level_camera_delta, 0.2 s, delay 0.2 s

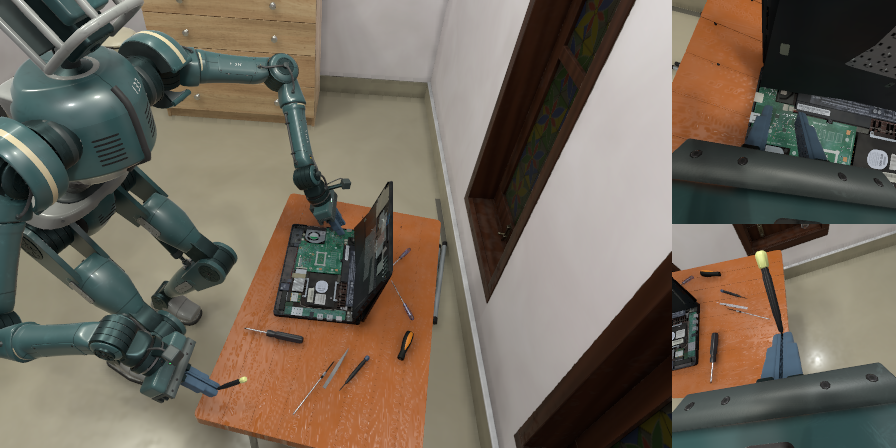R -196 859 396, 70 71 -9, -13 0 -99, 1. L 64 1001 977, 50 87 -4, -8 -1 -100, 31. Base. Camera 1069, 4 71 70, 100 -5 0

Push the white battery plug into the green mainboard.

R501500500500500500499 L506508497 B500500500
